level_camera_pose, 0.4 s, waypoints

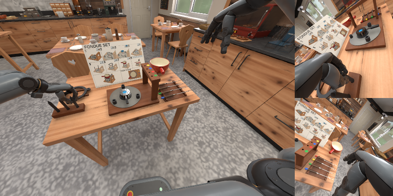R 260 127 420, 0 100 0, -13 0 99, 96, tips 17 -13 122, 29 106 123, 6 107 125, -18 107 121. L -419 400 377, 0 100 -1, -44 0 -90, 6, tips 17 -36 123, 25 -59 124, 6 -57 125, -13 -40 63. Base. Camera 1287, 0 71 70, 100 0 0
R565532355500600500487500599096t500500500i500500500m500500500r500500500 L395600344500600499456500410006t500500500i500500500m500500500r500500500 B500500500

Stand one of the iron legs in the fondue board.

L395597344500600499457500410000t501492498i500503499m500505498r500500496
